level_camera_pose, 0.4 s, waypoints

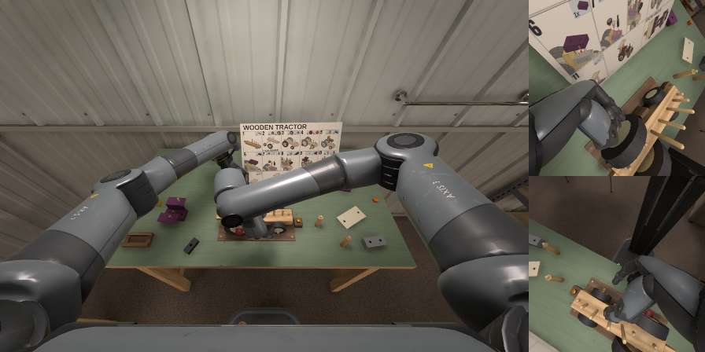R 12 549 273, 34 78 53, 11 53 -84, 29, tips 17 15 124, 26 77 125, 6 44 75, -13 40 67. L -78 612 428, 25 50 -83, -42 -72 -56, 0, tips 23 -44 81, 23 -47 124, 6 -44 75, -13 -40 67. Base. Head 0 50. Camera 1527, 0 77 64, 100 0 0
R503637318534578553511553416029t500500500i500500500m500500500r500500500 L480653357525550417458428444000t500500500i500500500m500500500r500500500 B500500500 E500500

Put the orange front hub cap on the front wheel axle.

R530634328534580549521544413023t500503500i500495500m500500501r500500499 L491649359527553420452435441000t501500499
